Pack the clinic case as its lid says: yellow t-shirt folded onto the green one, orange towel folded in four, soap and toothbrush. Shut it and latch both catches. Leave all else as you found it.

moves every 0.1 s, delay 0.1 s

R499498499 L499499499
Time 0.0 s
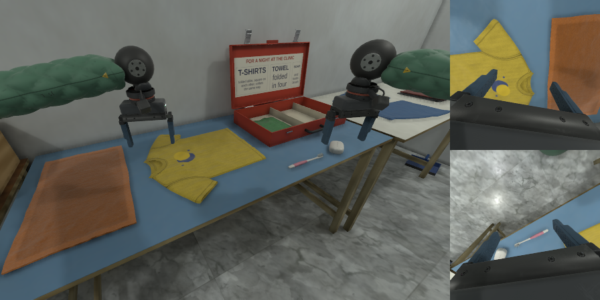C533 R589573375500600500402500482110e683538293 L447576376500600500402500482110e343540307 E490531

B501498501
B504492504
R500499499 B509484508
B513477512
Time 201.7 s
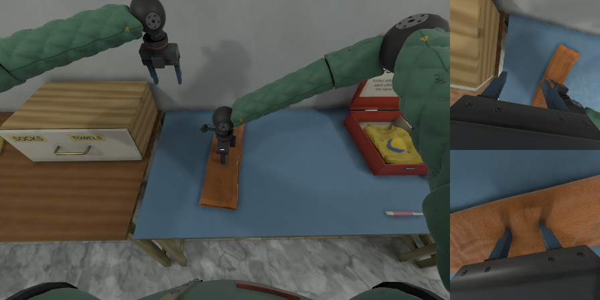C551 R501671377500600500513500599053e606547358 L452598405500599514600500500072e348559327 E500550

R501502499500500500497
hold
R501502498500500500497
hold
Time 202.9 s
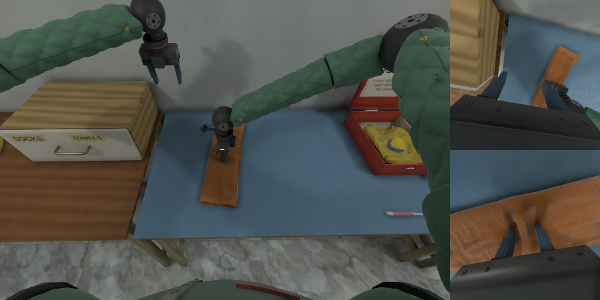C551 R501671378500600500513500599037e606547358 L452598405500599514600500500072e349559327 E500550

R501502498500500500497
hold
R502502499500500500497
hold
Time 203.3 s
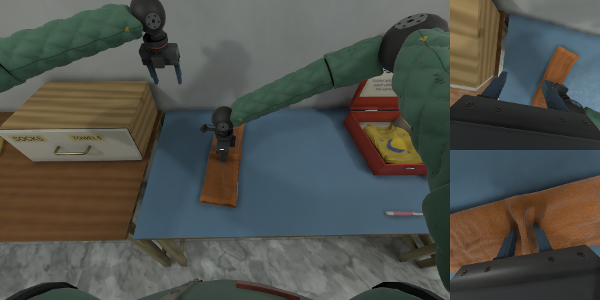C551 R501671377500600500513500599032e606547358 L452598405500599514600500500072e349559327 E500550

R501502499500500500496
hold
hold
hold
R501501499500500500494
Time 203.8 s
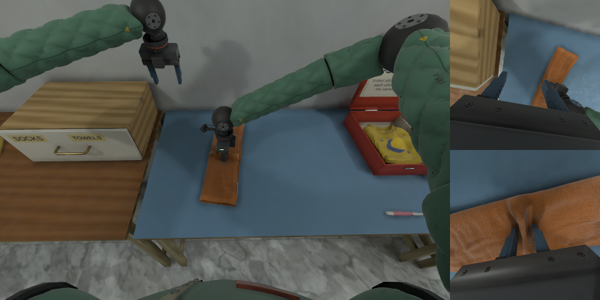C551 R501671378500600500513500599029e606547358 L452598405500599514600500500072e349559327 E500550

hold
R502502498
hold
R501502499500500500494
hold
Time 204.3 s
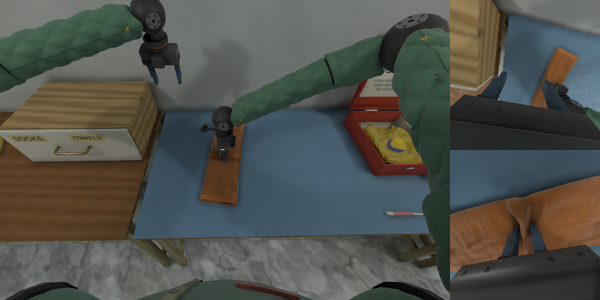C551 R501671377500600500513500599019e606547358 L452598405500599514600500500072e349559327 E500550

hold
hold
R501502499500500500494
hold
hold
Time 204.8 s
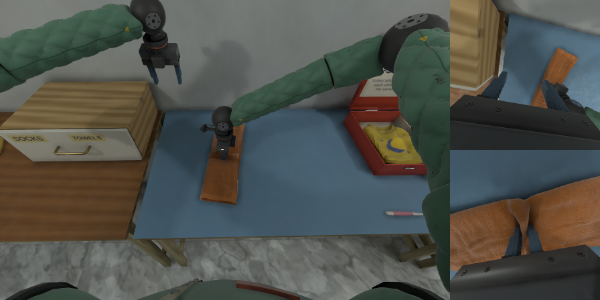C551 R501671378500600500513500599015e606547358 L452598405500599514600500500072e349559327 E500550

hold
R501501498500500500493
R501502498500500500493
R501502498500500500495
R502501498500500500495
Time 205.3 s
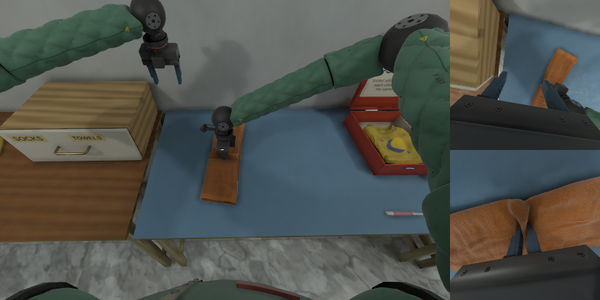C551 R501671377500600500513500599010e606547358 L452598405500599514600500500072e349559327 E500550

R502502499500500500495
R501502499
hold
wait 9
R501498499
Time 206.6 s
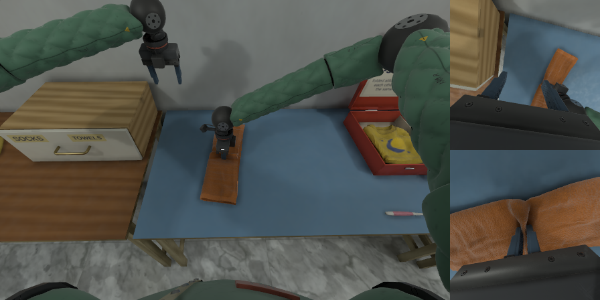C551 R501671378500600500513500599009e606547358 L452598405500599514600500500072e349559327 E500550

R501496499
R501492498
R501486498
R501481499
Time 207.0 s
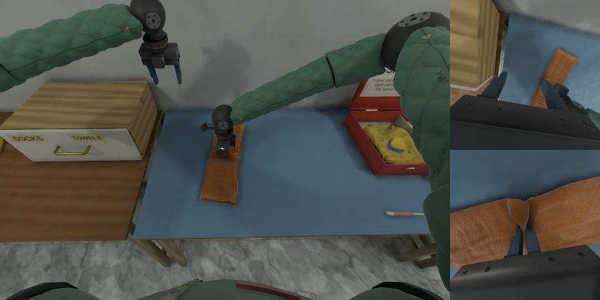C551 R502668377500600500513500599009e607545358 L452598405500599514600500500072e349559326 E500550

R501478499
R501474499
R501471499e502486498
R501470499e501485498
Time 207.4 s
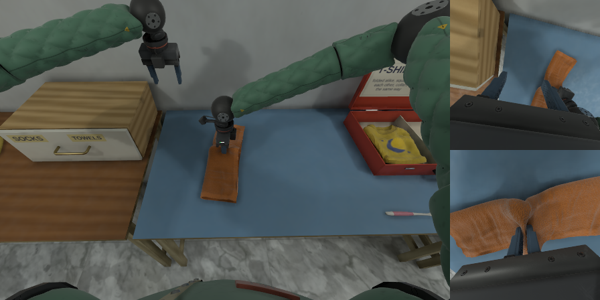C551 R502657377500600500513500599009e609538356 L452598405500599514600500500072e348559327 E500550

R500469499
R501468499
R501468499
R501470499
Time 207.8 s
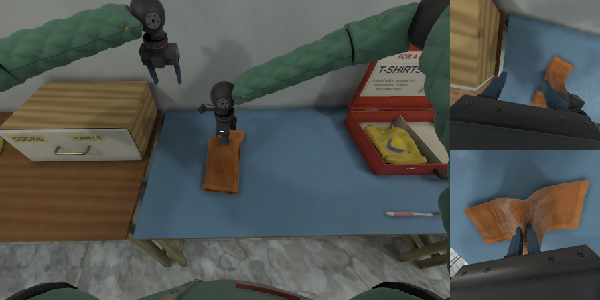C551 R502644377500600500513500599009e612531354 L452598405500599514600500500072e348559327 E500550

R501469499500499500500e501486497
R502468499
R502467499
R501469498500499500500
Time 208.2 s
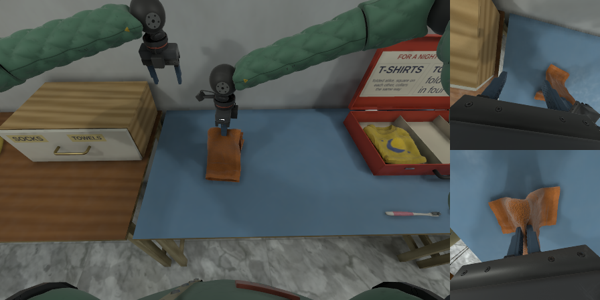C551 R502631377500600500512500599009e614523352 L452598405500599514600500500072e348559327 E500550

R501468498501498500500
R502469498500498500500
R503469498500498500500e501489496
R503470498500498500500e503487495
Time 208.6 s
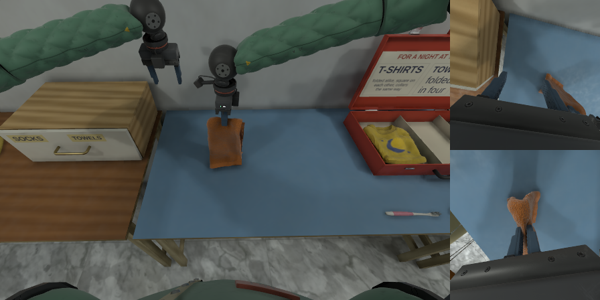C551 R502618377500600500509500600009e617516349 L452598405500599514600500500072e348559327 E500550

R504471497500498500500
R508473496500498500500
R512474496500497500500
R517474495500497500500
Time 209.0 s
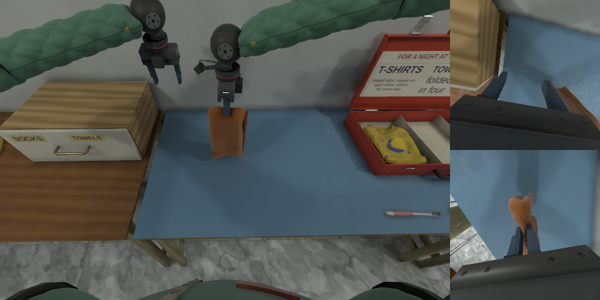C551 R505606376500600500506500600009e622510345 L452598405500599514600500500072e349559327 E500550

R519476494500497500500
R520478495500497500500e515496490
R518482495500497500500e513496491
R515486495500497500500
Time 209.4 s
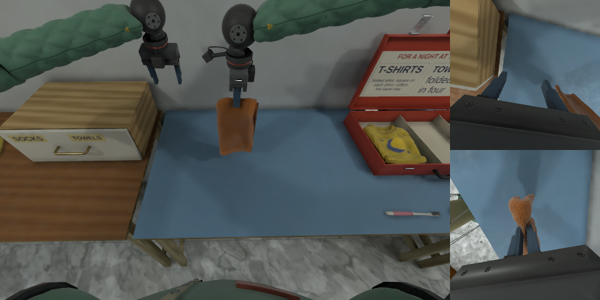C551 R513597374500600500502500600009e629507339 L452598405500599514600500500072e348559327 E500550

R513488496
R510491497500498500500
R507494498
R504497498
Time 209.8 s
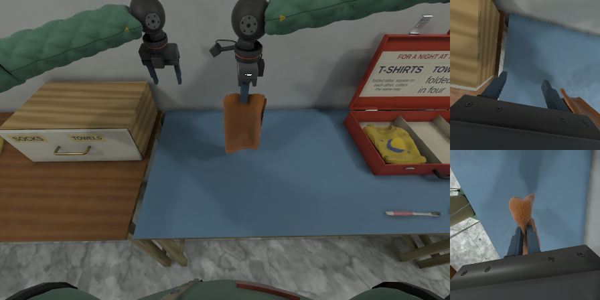C551 R517594373500600500500500600009e634506336 L452598405500599514600500500072e348559327 E500550

hold
hold
hold
R501498499500499500500
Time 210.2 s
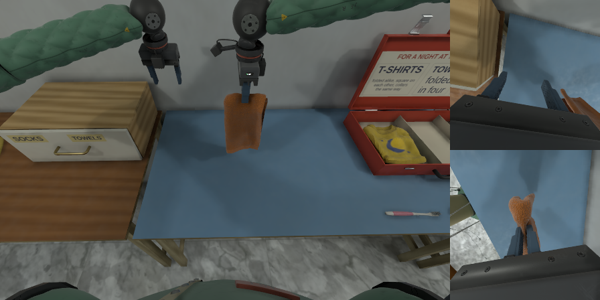C551 R517593373500600500500500600009e634506336 L452598405500599514600500500072e348559327 E500550

hold
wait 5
B500498500
B500495500
B500490500
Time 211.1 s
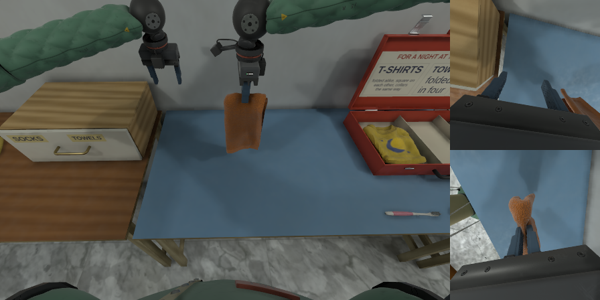C551 R517593373500600500499500600009e635506336 L452598405500599514600500500072e349559327 E500550

L503498499500500500500 B500485500
B500480500
B500476500
B500472501
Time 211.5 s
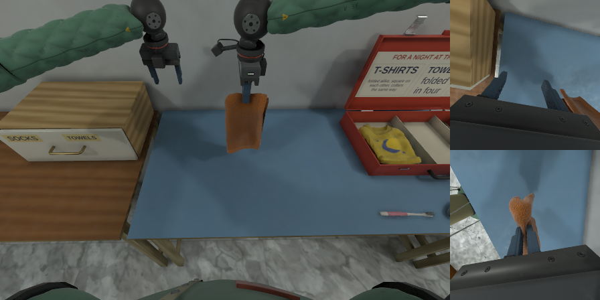C551 R518593373500600500499500600009e635506335 L452598405500599514600500500072e349559327 E500550

B500468501
B500464500
B500459500
B500456500
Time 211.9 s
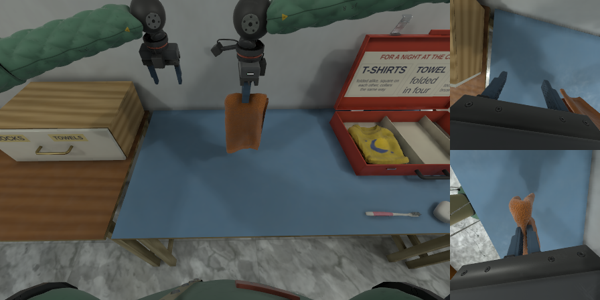C551 R518593373500600500499500600009e637506335 L452598405500599514600500500072e351559327 E500550

B501452500
B501448500
B500446500
B500443500
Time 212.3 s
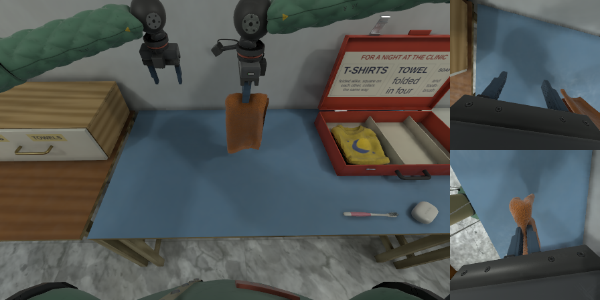C551 R518593373500600500499500600009e637506335 L452598405500599514600500500072e352559327 E500550

B500440501
B500440501
B500437500
B500436500
